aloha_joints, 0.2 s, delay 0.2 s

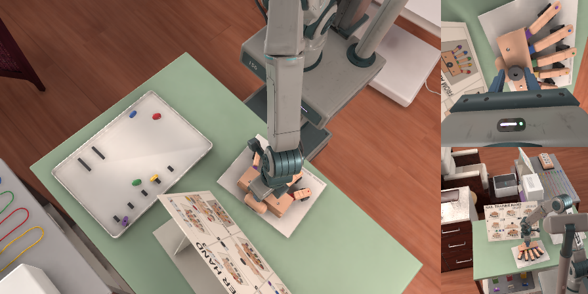R joints -7 36 31 115 150 -37 153, 451 238 920, 1 0 -100, -99 10 -1, 42. Torso joints 561. Base. Camera 797 328 1904, -33 -24 -91, -71 70 7
[-0.118, 0.621, 0.537, 2.005, 2.616, -0.646, 2.676, 0.38, 0.561, 0.000, 0.000, 0.000]

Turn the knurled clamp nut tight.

[-0.009, 0.671, 0.686, 2.000, 2.477, -0.708, 2.223, 0.38, 0.560, 0.000, 0.000, 0.000]
